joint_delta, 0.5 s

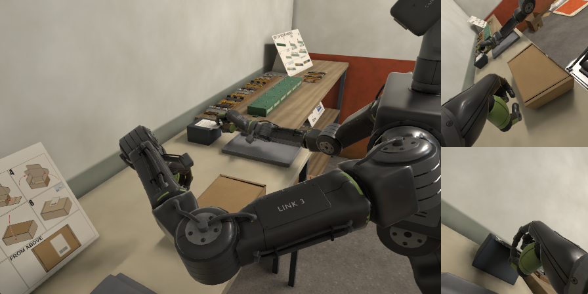R joints 37 24 -1 41 -27 24 47, 727 -430 76, 87 -1 -49, 49 -1 87, 0, tips 18 37 106, 21 53 108, 7 44 69, -10 40 61, -21 40 55. L joints 70 42 -63 82 104 -79 -54, 514 168 140, -1 0 -100, -3 100 0, 5, tips 17 -33 106, 18 -61 108, 6 -44 74, -10 -40 66, -21 -39 60. Torso joints 425. Base. Camera 82 745 638, 42 -79 -44, -88 -47 -2

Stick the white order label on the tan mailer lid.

R442538470628507426559501t501505497i499493497m500500494r500501496l500501497 Lt500500500i500500500m500500501r500500500l500500501 B500500500
